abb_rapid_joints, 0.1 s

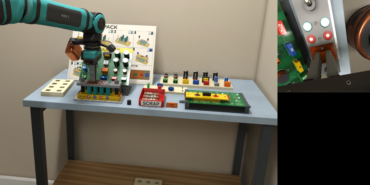R joints 23 -4 106 0 78 -112, 567 -218 939, 0 0 -100, -100 2 0, 12. Camera -696 -525 1312, 94 9 -32, 10 -99 3
MoveAbsJ [23.4,-4.1,106.3,0.1,77.5,-112.0], vmax, fine, tool0;
g_MoveTo 11.5;

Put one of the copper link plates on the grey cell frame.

g_MoveTo 25.5;
